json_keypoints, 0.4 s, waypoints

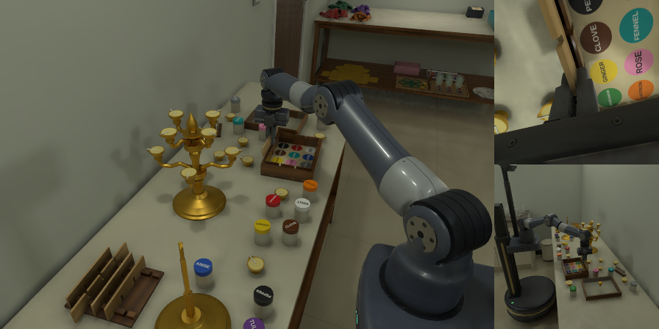R 509 -514 71, -1 2 -100, -100 0 1, 5. Base. Camera 263 566 729, 24 -79 -57, -96 -29 0
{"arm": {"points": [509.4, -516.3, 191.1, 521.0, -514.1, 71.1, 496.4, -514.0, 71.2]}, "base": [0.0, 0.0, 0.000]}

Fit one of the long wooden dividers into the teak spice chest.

{"arm": {"points": [509.3, -516.0, 186.0, 522.2, -514.1, 66.0, 495.5, -514.0, 66.1]}, "base": [0.6, 0.7, 0.000]}
